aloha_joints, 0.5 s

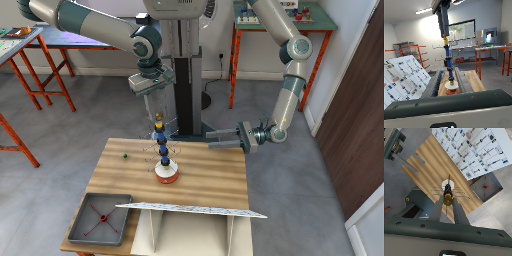R joints 92 20 -104 95 -90 76 -141, 604 -47 348, 0 0 -100, 60 -80 0, 29. L joints 44 38 -86 59 1 66 -134, 590 137 205, 10 -99 0, -99 -10 0, 44. Torso joints 889. Base. Camera 1226 86 898, -71 -2 -70, 0 100 -3
[0.772, 0.666, -1.506, 1.021, 0.019, 1.143, -2.340, 0.34, 1.603, 0.348, -1.822, 1.665, -1.565, 1.329, -2.468, 0.23, 0.889, 0.000, 0.000, 0.000]

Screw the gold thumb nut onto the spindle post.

[0.774, 0.669, -1.506, 1.029, 0.019, 1.139, -2.337, 0.34, 1.616, 0.347, -1.838, 1.664, -1.551, 1.316, -1.870, 0.00, 0.887, 0.000, 0.000, 0.000]
